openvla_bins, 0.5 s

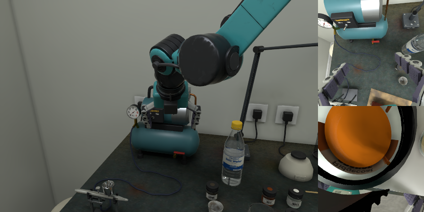R 835 -73 546, 2 94 33, 96 7 -26, 116. L 36 57 642, 5 63 77, 100 0 -7, 116. Camera 490, -2 -94 -33

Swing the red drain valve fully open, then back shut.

done
